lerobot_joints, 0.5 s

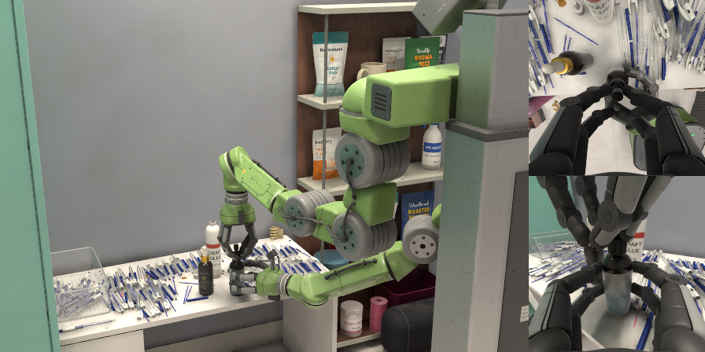R joints -53 28 9 28 41 35 37, 574 306 60, 85 51 -9, 51 -86 1, 34, tips 19 -24 145, 18 26 146, -18 26 145, -18 -24 145. L joints 13 5 71 29 49 -133 121, 560 310 130, 1 0 -100, -8 -100 0, 12, tips 18 14 147, 18 -14 148, -18 -10 147, -18 10 147. Torso joints 324. Camera -1031 901 867, 88 -37 -29, -39 -92 -1
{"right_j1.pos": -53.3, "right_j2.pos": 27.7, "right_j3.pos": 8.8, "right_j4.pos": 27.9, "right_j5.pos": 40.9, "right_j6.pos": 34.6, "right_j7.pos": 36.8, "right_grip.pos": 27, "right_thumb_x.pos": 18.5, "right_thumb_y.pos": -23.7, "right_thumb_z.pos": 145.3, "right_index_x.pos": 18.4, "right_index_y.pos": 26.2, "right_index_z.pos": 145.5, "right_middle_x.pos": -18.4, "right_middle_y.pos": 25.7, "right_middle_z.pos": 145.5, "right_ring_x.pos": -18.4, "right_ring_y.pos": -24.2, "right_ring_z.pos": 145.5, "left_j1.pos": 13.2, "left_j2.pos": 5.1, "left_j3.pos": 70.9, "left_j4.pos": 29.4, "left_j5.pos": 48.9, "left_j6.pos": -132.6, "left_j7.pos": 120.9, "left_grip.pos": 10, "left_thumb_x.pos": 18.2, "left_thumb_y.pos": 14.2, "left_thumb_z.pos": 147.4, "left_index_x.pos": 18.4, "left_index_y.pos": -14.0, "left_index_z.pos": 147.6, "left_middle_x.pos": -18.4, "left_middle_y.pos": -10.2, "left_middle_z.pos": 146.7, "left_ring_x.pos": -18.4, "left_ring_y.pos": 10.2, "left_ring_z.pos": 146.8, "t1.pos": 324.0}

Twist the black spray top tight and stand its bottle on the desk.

{"right_j1.pos": -53.3, "right_j2.pos": 27.9, "right_j3.pos": 8.7, "right_j4.pos": 27.7, "right_j5.pos": 40.8, "right_j6.pos": 34.5, "right_j7.pos": 36.8, "right_grip.pos": 15, "right_thumb_x.pos": 18.5, "right_thumb_y.pos": 9.1, "right_thumb_z.pos": 129.4, "right_index_x.pos": 18.4, "right_index_y.pos": -21.1, "right_index_z.pos": 119.4, "right_middle_x.pos": -18.4, "right_middle_y.pos": -21.4, "right_middle_z.pos": 119.4, "right_ring_x.pos": -18.4, "right_ring_y.pos": 22.6, "right_ring_z.pos": 118.5, "left_j1.pos": 14.2, "left_j2.pos": 8.5, "left_j3.pos": 63.1, "left_j4.pos": 33.7, "left_j5.pos": 49.7, "left_j6.pos": -133.5, "left_j7.pos": 86.6, "left_grip.pos": 0, "left_thumb_x.pos": 18.1, "left_thumb_y.pos": 7.0, "left_thumb_z.pos": 144.3, "left_index_x.pos": 18.4, "left_index_y.pos": -3.6, "left_index_z.pos": 143.1, "left_middle_x.pos": -18.4, "left_middle_y.pos": -0.3, "left_middle_z.pos": 142.8, "left_ring_x.pos": -18.4, "left_ring_y.pos": 0.1, "left_ring_z.pos": 143.0, "t1.pos": 323.5}
